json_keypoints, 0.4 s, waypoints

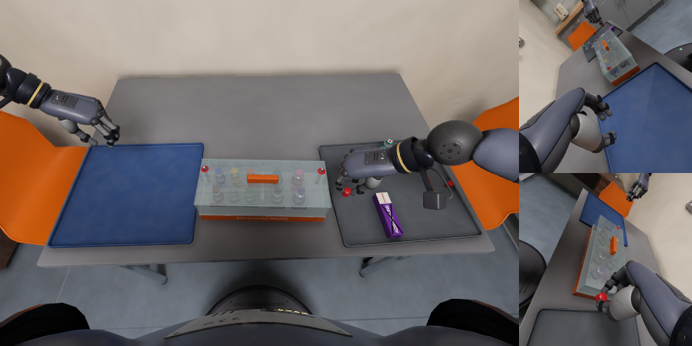R 385 -211 878, 1 1 -100, 31 95 1, 3, tips 15 34 124, 16 60 125, 7 45 63, -10 42 56, -22 42 51. L 508 386 914, 0 0 -100, -7 100 0, 26, tips 15 -26 124, 24 -67 126, 7 -67 125, -10 -40 66, -21 -39 59. Base. Head -1 58. Camera 119 -1 1377, 53 0 -85, -1 -100 0
{"right": {"points": [383.8, -212.0, 998.3, 381.0, -222.0, 878.2, 388.1, -199.8, 878.4], "thumb": [14.9, 34.0, 124.0], "index": [15.6, 60.0, 125.2], "middle": [6.6, 44.8, 62.8], "ring": [-9.9, 41.9, 56.4], "little": [-21.8, 41.9, 51.0]}, "left": {"points": [507.5, 386.0, 1034.2, 506.1, 409.2, 914.3, 509.2, 363.0, 914.2], "thumb": [14.8, -25.7, 124.2], "index": [23.9, -67.0, 125.7], "middle": [6.7, -67.0, 125.3], "ring": [-9.6, -40.0, 65.7], "little": [-21.0, -39.1, 59.3]}, "base": [0.0, 0.0, 0.000], "head": [-0.009, 1.008]}

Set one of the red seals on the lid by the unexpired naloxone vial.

{"right": {"points": [420.8, -65.4, 1014.1, 417.1, -71.8, 893.9, 426.6, -53.7, 894.4], "thumb": [16.8, 51.4, 117.4], "index": [18.4, 42.6, 118.7], "middle": [6.6, 44.2, 63.4], "ring": [-10.4, 41.4, 57.0], "little": [-21.5, 42.0, 50.8]}, "left": {"points": [507.6, 386.3, 1034.0, 506.2, 409.6, 914.0, 509.3, 362.9, 914.0], "thumb": [14.9, -25.1, 124.3], "index": [23.9, -67.4, 125.7], "ring": [-9.8, -39.9, 65.0], "little": [-21.6, -39.1, 59.4]}, "head": [-0.011, 1.008]}
